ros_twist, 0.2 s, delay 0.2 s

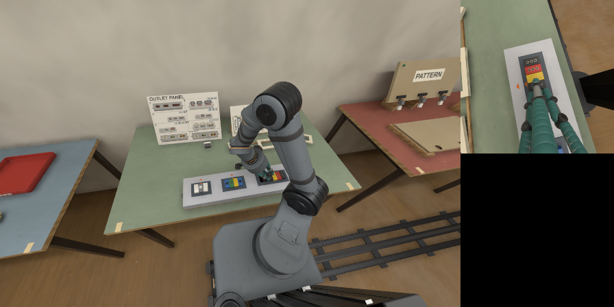R 380 -104 84, 0 -54 -84, -87 -42 27, 26. Base. Camera 14 156 761, 62 -11 -78, -17 -99 0

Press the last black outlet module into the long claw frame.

twist: {linear: {x: -0.002, y: -0.002, z: -0.013}, angular: {x: 0.02, y: 0.01, z: -0.01}}
gripper: {position: 0.026}
cmd_vel: {linear: {x: 0.000, y: 0.000}, angular: {z: 0.00}}
